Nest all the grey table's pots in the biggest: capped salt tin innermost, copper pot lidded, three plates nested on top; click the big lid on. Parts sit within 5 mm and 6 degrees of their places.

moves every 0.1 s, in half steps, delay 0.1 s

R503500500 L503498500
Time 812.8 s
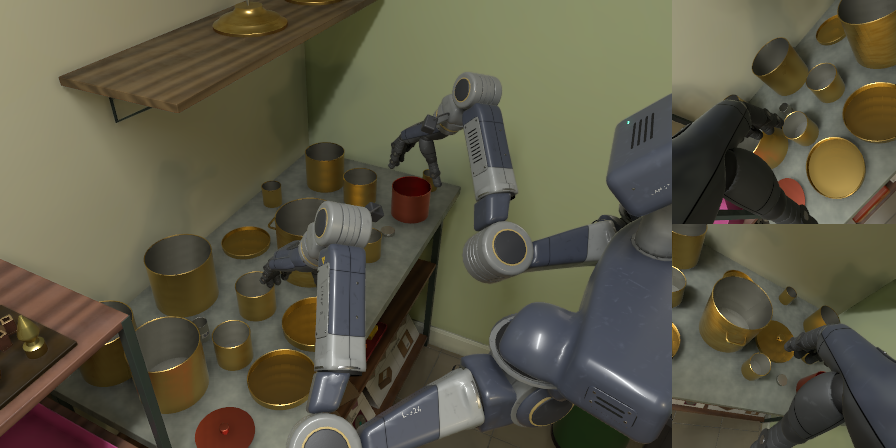C536 R542655508500600500429500571096t515488623i521606624m504606625r487607622l472604602e567651432 L484672434500600500571500429096t515512623i521394624m504394625r487393622l472396602e495664350

L503500500
Re499498498 Le502498499
Re499494496 Le503494495
R504500499e499492493 Le504494492
Re501492492 Le505492493
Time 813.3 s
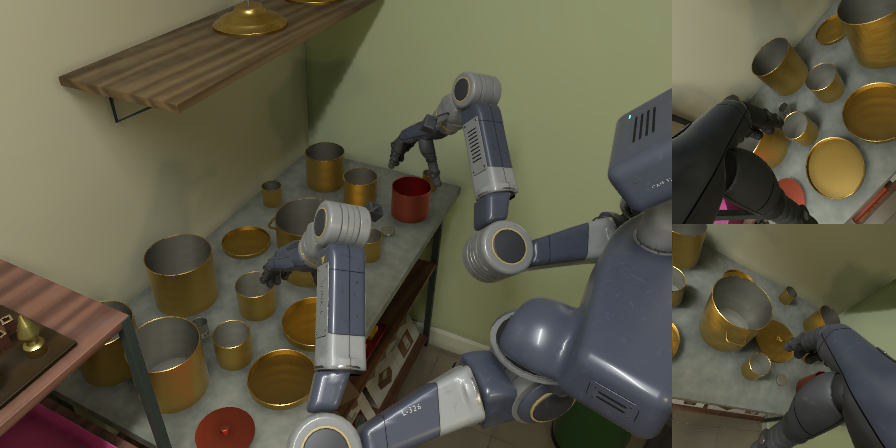C536 R542655508500600500429500571096t515488623i521606624m504606625r487607622l472604602e567649431 L484672434500600500571500429096t515512623i521394624m504394625r487393622l472396602e495663349

Re501490494 Le505490493
Re501492494 Le505492496
R503498500 L503498500
hold
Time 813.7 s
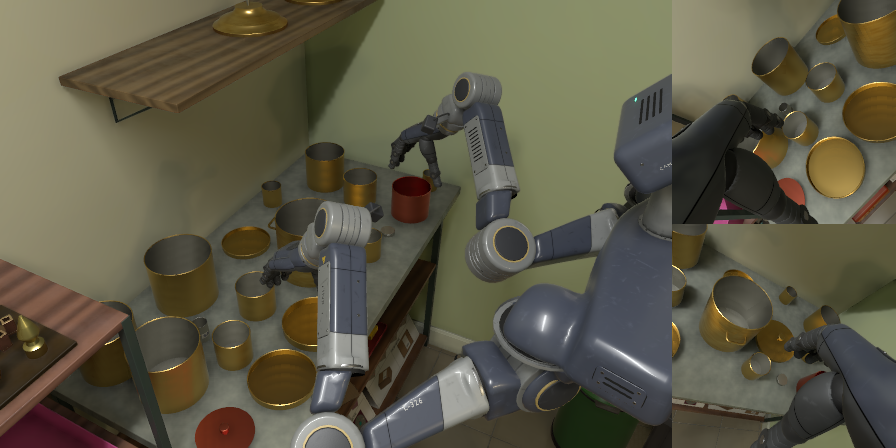C536 R542656508500600500429500571096t515488623i521606624m504606625r487607622l472604602e568648429 L484673434500600500571500429096t515512623i521394624m504394625r487393622l472396602e496661348

hold
hold
R502494503501500504500
R499486508503502508500e498504507
